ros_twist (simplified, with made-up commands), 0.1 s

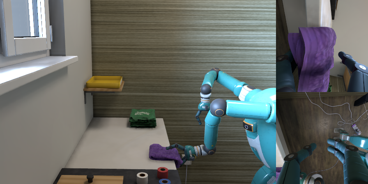R 363 -240 113, 0 0 -100, -100 -1 0, 29, tips 0 -24 145, 12 22 147, -12 22 147. L 625 54 2, 98 0 -22, 22 0 98, 90, tips 0 53 145, 12 -54 147, -12 -54 147. Base. Camera 826 1517 702, -1 -98 -21, -100 0 1

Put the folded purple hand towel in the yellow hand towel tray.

right_twist: {linear: {x: 0.000, y: 0.000, z: 0.000}, angular: {x: 0.00, y: 0.00, z: 0.00}}
right_gripper: {position: 0.029}
right_thumb: {thumb_x: 0.000, thumb_y: 0.000, thumb_z: 0.000}
right_index: {index_x: 0.000, index_y: 0.000, index_z: 0.000}
right_middle: {middle_x: 0.000, middle_y: 0.000, middle_z: 0.000}
left_twist: {linear: {x: -0.031, y: 0.000, z: 0.007}, angular: {x: 0.00, y: 0.00, z: 0.00}}
left_gripper: {position: 0.087}
left_thumb: {thumb_x: 0.000, thumb_y: 0.000, thumb_z: 0.000}
left_index: {index_x: 0.000, index_y: 0.011, index_z: 0.000}
left_middle: {middle_x: 0.000, middle_y: 0.019, middle_z: 0.000}
cmd_vel: {linear: {x: 0.000, y: 0.000}, angular: {z: 0.00}}
